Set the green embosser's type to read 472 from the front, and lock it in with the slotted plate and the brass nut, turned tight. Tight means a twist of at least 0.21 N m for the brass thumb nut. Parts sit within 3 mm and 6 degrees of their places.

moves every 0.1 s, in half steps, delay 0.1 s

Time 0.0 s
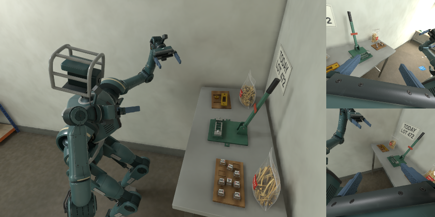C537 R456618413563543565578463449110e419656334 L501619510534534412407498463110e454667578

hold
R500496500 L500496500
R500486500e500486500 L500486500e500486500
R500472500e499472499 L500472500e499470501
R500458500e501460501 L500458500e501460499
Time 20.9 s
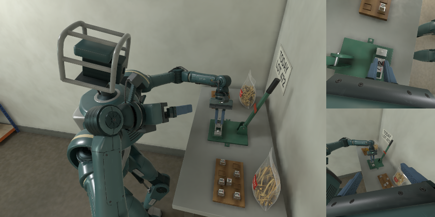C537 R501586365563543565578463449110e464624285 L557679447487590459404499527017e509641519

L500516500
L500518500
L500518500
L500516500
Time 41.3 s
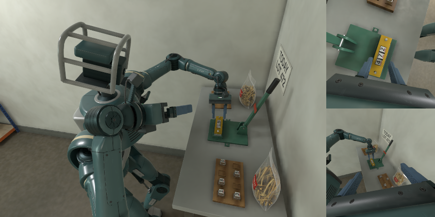C537 R501586365563543565578463449110e464624286 L559679460494592461401499513045e505621526

L524500614518440501500
L521502617520438502500
L522500618520438505500
L522500618519438509500
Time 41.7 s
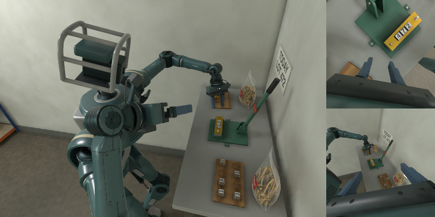C537 R501586365563543565578463449110e464624285 L564679482507596473404500473045e495620534

L524500619517438511500
L524500616516440512500e503488497
L522500615515440513500e510486492
L520500605515444513500e521494486
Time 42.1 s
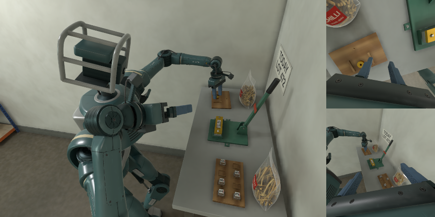C537 R501586365563543565578463449110e464624285 L569679512507599492431499427045e492619535

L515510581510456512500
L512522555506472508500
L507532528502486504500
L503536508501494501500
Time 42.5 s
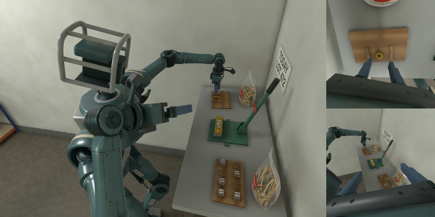C537 R501586365563543565578463449110e464624285 L571681527500600499455499411045e497619533

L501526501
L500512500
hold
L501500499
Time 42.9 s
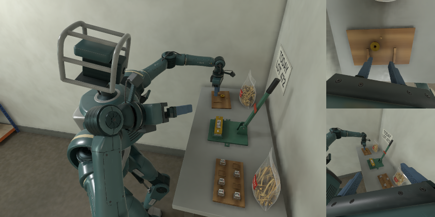C537 R501586365563543565578463449110e464624285 L572686529499600500457499410045e498620532

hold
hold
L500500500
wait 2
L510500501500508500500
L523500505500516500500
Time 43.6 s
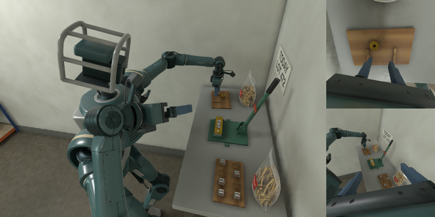C537 R501586365563543565578463449110e464624285 L572687529499600500457499410045e498620532

L541500508500528500500
L553500510500536500500
L540498507500528500500
L519500503501514499500
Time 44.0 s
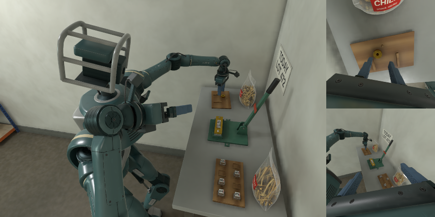C537 R501586365563543565578463449110e464624285 L580687530499600500440499420045e506621525

L506500503
hold
hold
hold
hold
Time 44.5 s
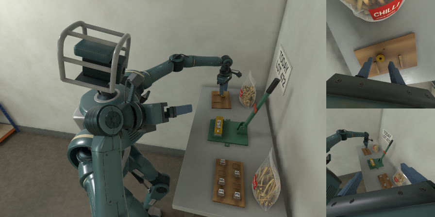C537 R501585365563543565578463449110e464624285 L583687531500600500435500424045e509622522

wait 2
L500502500500496500492
L501504501500490500500
L501514501500488500500
L500522500500490500500
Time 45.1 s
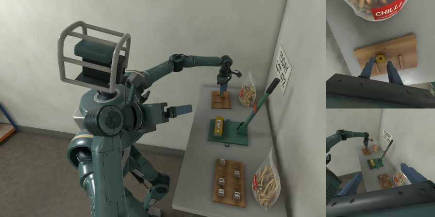C537 R501586365563543565578463449110e464624285 L583687531500600500438500422037e509622522

L500528500
L500528500
L500524500
L500516500
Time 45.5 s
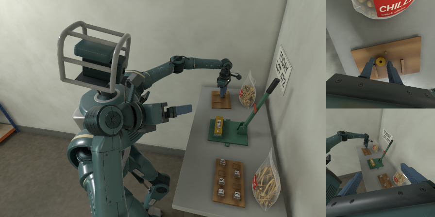C537 R501586365563543565578463449110e464624285 L583693531500600500442500419037e509624522

L500508500
L500504500500500500463
hold
hold
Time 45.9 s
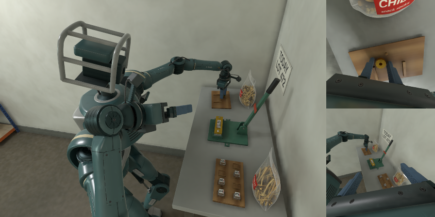C537 R501586365563543565578463449110e464624285 L583695531500600500441500419037e510625521

hold
L500498500
L500492500
L500484500
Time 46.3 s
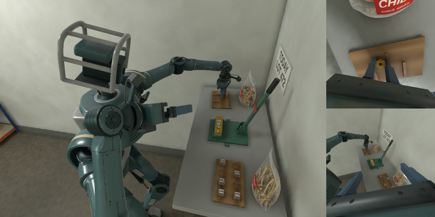C537 R501586365563543565578463449110e464624285 L583695531500600500441500419025e510625521

L499464499500498500500
L495444490500492500500
L489434468500476500500
L482440443500458500500
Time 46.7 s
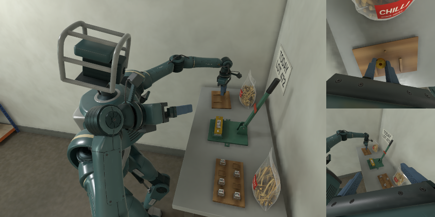C537 R501586365563543565578463449110e464624285 L582687530500600500444500417025e508622523

L474460419500440500500
L467482402499428501500e482480514
L464494391497420500500
L464498386497414500500
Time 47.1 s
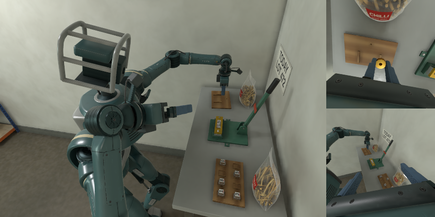C537 R501585365563543565578463449110e464624285 L577678513500600501483500401025e504617527

L464500386499412501500
L465500384499414501500
L463500383499414501500e523488475
L462500384499414501500e527480468
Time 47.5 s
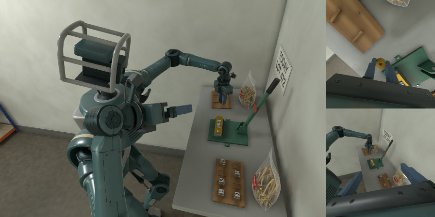C537 R501586365563543565578463449110e464624285 L570678491500600500539500408025e505615525

L462500384500412500500
L465500387500412500500
L466500388497414500500
L465500390497418500500
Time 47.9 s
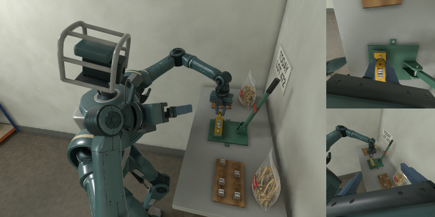C537 R501586365563543565578463449110e464624285 L562678461500600500591501459025e512611517

L470500411500432500500
L477502433500448500500
L487506461497470500500
L498510485497488500500
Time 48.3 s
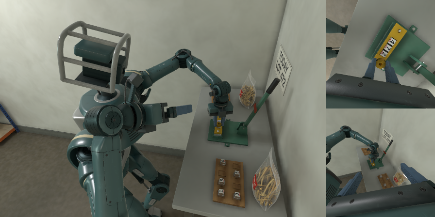C537 R501586364563543565578463449110e464624285 L555678441499600500600500509025e519609506

L500512497500496500500
L500510500
L500506500
hold
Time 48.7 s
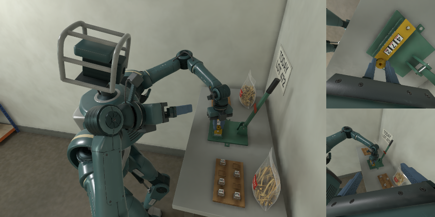C537 R501586365563543565578463449110e464624285 L555680439499600500599501515025e520610504

hold
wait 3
L501502501
L501506501
L500510500499500501500e501496496
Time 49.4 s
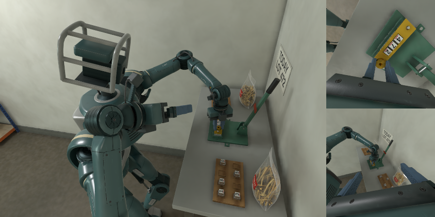C537 R501586365563543565578463449110e464624285 L555681439500600500599501515025e520610504

L500510500e501496496
L500508500e501504499
L500508500
hold
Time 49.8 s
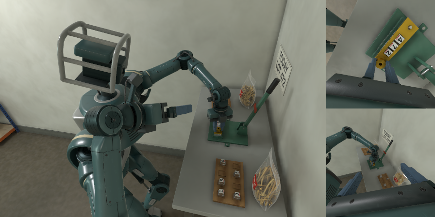C537 R501586365563543565578463449110e464624285 L555683439499600499599501515025e520610504

hold
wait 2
L501504501500548500500
L501504501500598500500
L501504501500616500500
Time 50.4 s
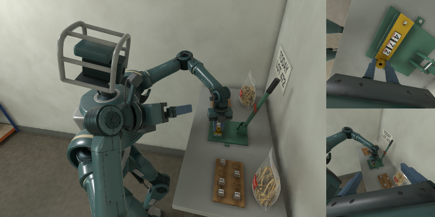C537 R501586365563543565578463449110e464624285 L555683439499600499599501490025e520611504

L500502500500616500500
L500502500500616500500e501502499
L500502500500616500500
L501502501500616500500
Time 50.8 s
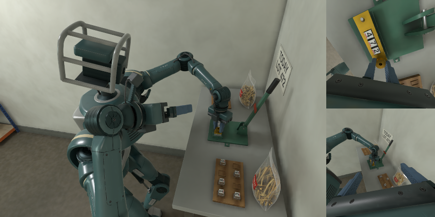C537 R501585365563543565578463449110e464624285 L555683439499600500564501423025e520613504

L501502501500616500500
L501502501500614500500
L501502501500614500500e500502500
L501502501500614500500
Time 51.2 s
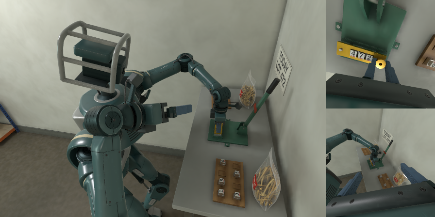C537 R501586365563543565578463449110e464624285 L555683439499600500470499404025e520615504

L501502501500616500500
L501502501500616500500
L501500501500616500500
L501500501500616500500e500500500
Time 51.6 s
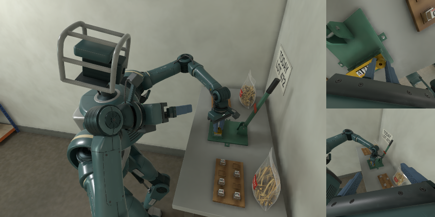C537 R501585365563543565578463449110e464624285 L555683439499600500407499463025e520616505

L501500501500616500500
L501500501500616500500
L501500501500614500500
L501500501500616500500
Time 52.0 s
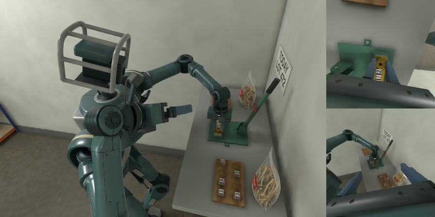C537 R501585365563543565578463449110e464624285 L555683439499600500412499548025e520616505

L501500501500616500500e500498500
L501500501500616500500
L501500501500614500500
L501500501500614500500
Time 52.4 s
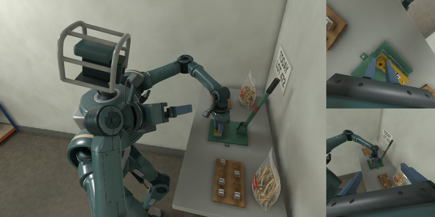C537 R501585365563543565578463449110e464624285 L555683439499600499471500596025e520617505

L503498500500616500500
L503498500500616500500e500500500
L503498500500608500500
L503498500500566500500
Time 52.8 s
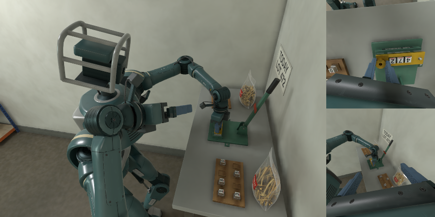C537 R501585365563543565578463449110e464624285 L555683439499600499564501577025e520618505

L503498500500524500500
hold
hold
L503498500500498500510
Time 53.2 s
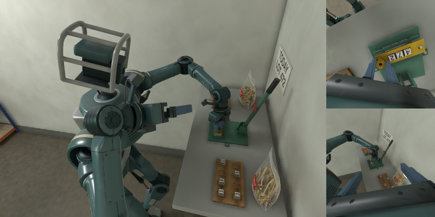C537 R501585365563543565578463449110e464624285 L555683439499600499578502563025e520619505

hold
hold
L499500499500500500500
L499500499500492500500
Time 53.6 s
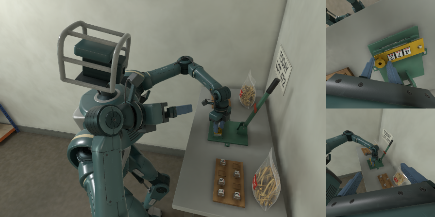C537 R501585365563543565578463449110e464624285 L555683439499600499577501563035e520619505

L500500500500450500500
L500500500500406500500
L499502501500386500500e499494501
L499502501500384500500
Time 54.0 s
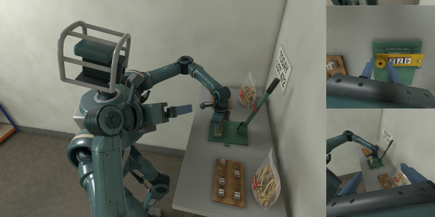C537 R501586365563543565578463449110e464624285 L555683439499600499539501592035e520619505

L500500500500384500500
L500500500500382500500e501490496
L500500500500384500500
L500498500500384500500
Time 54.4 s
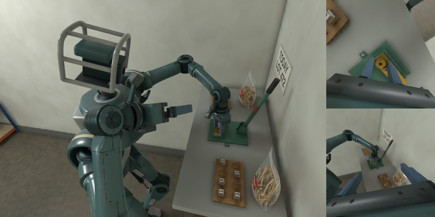C537 R501585365563543565578463449110e464624285 L555683439499600500452500588035e520617505

L500500500500384500500
L500500500500382500500
L500502500500382500500
L500502500500384500500e500488497
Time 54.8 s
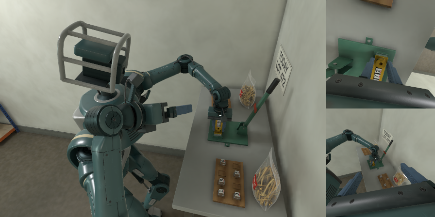C537 R501586365563543565578463449110e464624285 L555683439499600500404499529035e520617505

L500500500500384500500
L499498499500384500500
L500500500500384500500
L500500500500382500500
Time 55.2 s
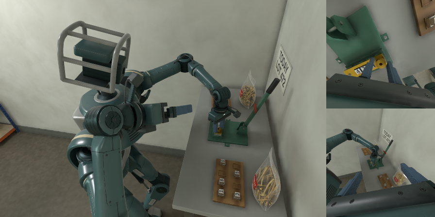C537 R501586365563543565578463449110e464624285 L555683439499600500418499443035e520615505

L500500500500382500500
L500500500500384500500e500490497
L500500500500382500500
L500500500500382500500
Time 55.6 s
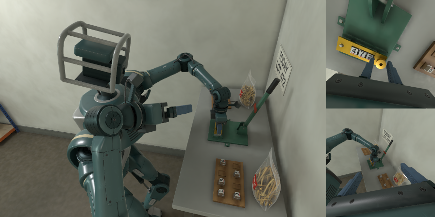C537 R501586365563543565578463449110e464624285 L555683439499600499503499400035e520614505

L500502500501382501500
L500500500501382501500e500490497
L499500499500384500500
L500500500500390500500
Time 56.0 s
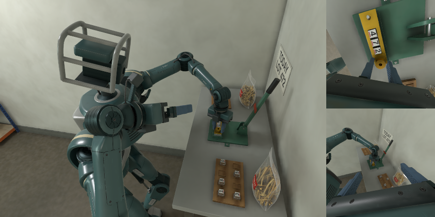C537 R501585365563543565578463449110e464624285 L555683439498600500581501441035e520613504

L500500500500420500500
L500500500500454500465
L500500500500480500500
L500500500500494500500
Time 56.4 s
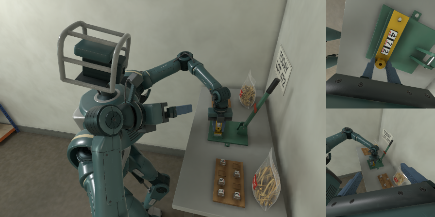C537 R501586365563543565578463449110e464624285 L555683439499600499599501489027e520612504

hold
L501500501500508500500
L500500500500548500500
L500500500500590500500e500500500
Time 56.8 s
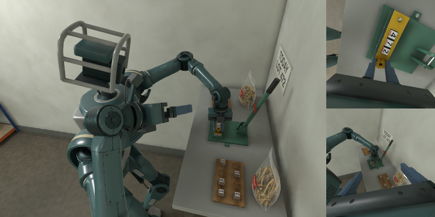C537 R501586365563543565578463449110e464624285 L555683439499600499598501483025e520612504

L500500500500606500500
L500500500500608500500
L500500500500612500500
L500500500500610500500
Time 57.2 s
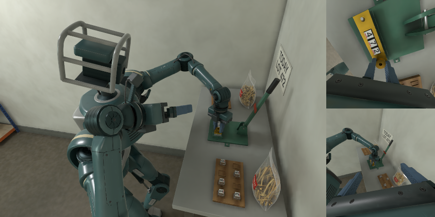C537 R501586365563543565578463449110e464624285 L555683439498600500556501417025e520613504

L501500501500610500500e500502500
L501500501500610500500
L501498501500610500500
L501498501500610500500
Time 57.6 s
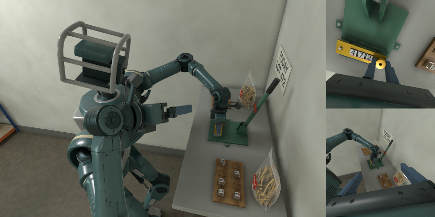C537 R501586364563543565578463449110e464624285 L555683439499600500475500403025e520614504

L501498501500610500500
L501498501500610500500e500500500
L501498501500612500500
L501498501500612500500
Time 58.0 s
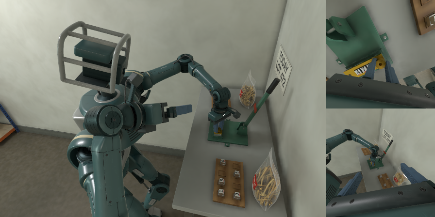C537 R501585365563543565578463449110e464624285 L555683439499600500411499455025e520616505

L501498501500610500500
L501498501500610500500e500500500
L501498501500610500500
L501498501500610500500
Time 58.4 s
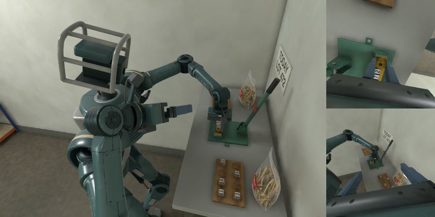C537 R501585365563543565578463449110e464624285 L555684439499600500407499537025e520616505

L501498501500610500500
L501498501500610500500
L501498501500610500500e500498500
L501498501500610500500
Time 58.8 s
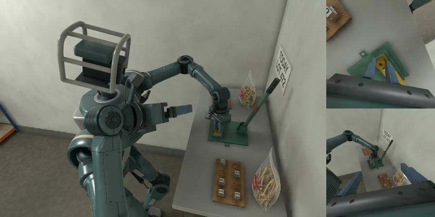C537 R501586365563543565578463449110e464624285 L555684439499600499466500594025e520618505

L503498500500612500500
L503498500500610500500
L503498500500610500500
L503498500500602500500e500498500
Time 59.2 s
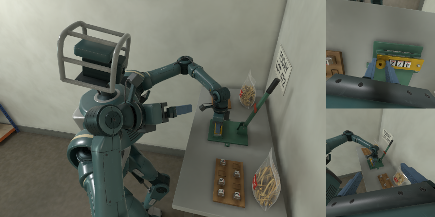C537 R501586365563543565578463449110e464624285 L555684439499600499548501588025e520619505

L503498500500562500500
L503498500500522500500
hold
hold
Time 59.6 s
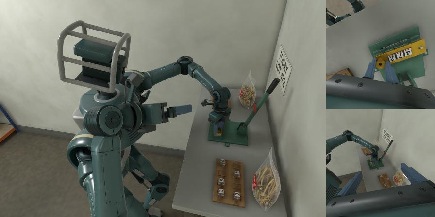C537 R501585365563543565578463449110e464624285 L555684439499600499578502563025e520619505

L503498500500500500510
hold
hold
hold
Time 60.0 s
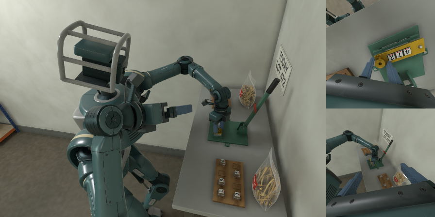C537 R501586365563543565578463449110e464623285 L555683439499600499578501563035e520618505

L497500500500490500500
L497500500500450500500
L500500500500406500500
L500500500500388500500e501492496
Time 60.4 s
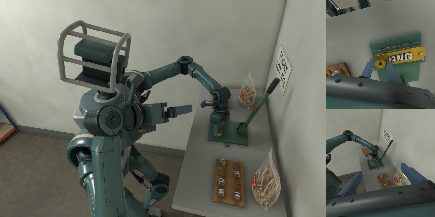C537 R501586365563543565578463449110e464624285 L555683439499600499558501581035e520618505

L500500500500384500500
L500500500500382500500
L500500500500384500500
L500500500500384500500
